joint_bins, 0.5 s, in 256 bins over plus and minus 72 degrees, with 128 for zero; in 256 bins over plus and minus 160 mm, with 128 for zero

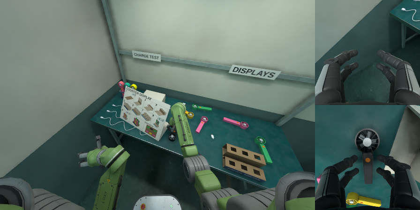R joints -8 9 32 67 46 -132 -9, 562 -144 49, 8 -4 -100, 43 90 0, 45, tips 19 -30 146, 18 30 147, -18 31 146, -18 -31 147. L joints -17 -31 21 140 -5 -142 159, 321 339 210, 28 77 -58, 59 -61 -53, 45, tips 18 30 147, 18 -31 147, -18 -31 147, -18 31 147. Torso joints 716. Base. Camera 113 -1 766, 71 -1 -70, -2 -100 0

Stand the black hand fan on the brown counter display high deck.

129 131 117 129 122 139 120 86 128 127 128 128 130 128 128 130 128 128 126 128 128 126 131 127 128 128 128 90 128 128 128 128 128 128 128 128 128 128 128 128 128 128 128 128
